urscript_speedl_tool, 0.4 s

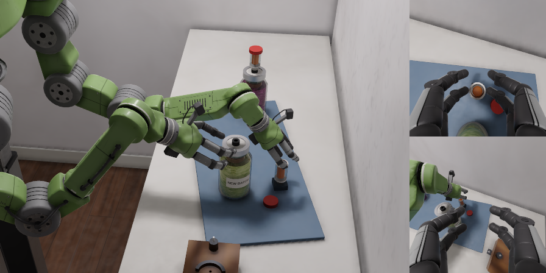R 38 823 1015, 76 57 33, 39 1 -92, 44, tips 18 -30 146, 18 30 146, -18 29 147, -18 -30 147. L 233 1015 1221, 56 82 11, 19 0 -98, 34, tips 19 25 147, 18 -25 147, -18 -25 146, -18 25 146. Base. Camera 1143, 0 61 79, 100 0 0

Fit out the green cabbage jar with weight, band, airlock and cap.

speedl(in_tool([0.000, 0.000, 0.000, 0.00, 0.00, 0.00]), a=5) # right
rq_move(166) # right
set_thumb([0.000, 0.000, 0.000]) # right
set_index([0.000, 0.000, 0.000]) # right
set_middle([0.000, 0.000, 0.000]) # right
set_ring([0.000, 0.000, 0.000]) # right
speedl(in_tool([0.017, 0.000, -0.024, 0.00, -0.03, 0.00]), a=5) # left
rq_move(186) # left
set_thumb([0.000, 0.000, 0.000]) # left
set_index([0.000, 0.000, 0.000]) # left
set_middle([0.000, 0.000, 0.000]) # left
set_ring([0.000, 0.000, 0.000]) # left
set_base([0.000, 0.000, 0.000])
